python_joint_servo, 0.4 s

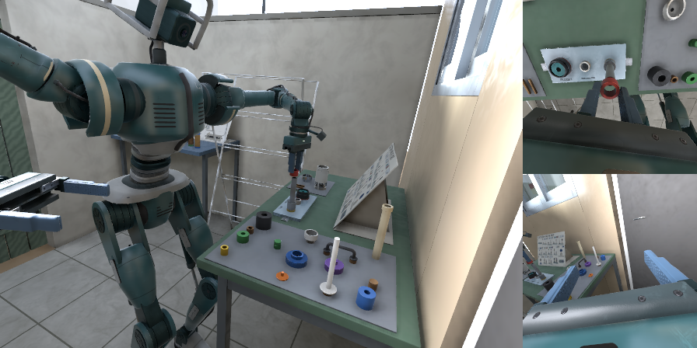R joints -2 125 -67 129 68 71 4, 320 -362 264, 82 57 -4, 57 -82 0, 110. L joints 111 81 -115 128 91 -85 39, 338 328 178, 0 -1 -100, -12 -99 1, 31. Torso joints 405. Base. Camera 759 -516 458, -53 79 -31, 82 57 7
right.servo_j([-0.030, 2.186, -1.170, 2.257, 1.193, 1.244, 0.072])
right.gripper.move(0.110)
left.servo_j([1.941, 1.408, -2.001, 2.232, 1.580, -1.476, 0.686])
left.gripper.move(0.031)
torso.move(0.405)
base.move(0.000, 0.000, 0.000)

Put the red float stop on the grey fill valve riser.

left.servo_j([1.922, 1.387, -2.015, 2.212, 1.564, -1.446, 0.687])
left.gripper.move(0.000)
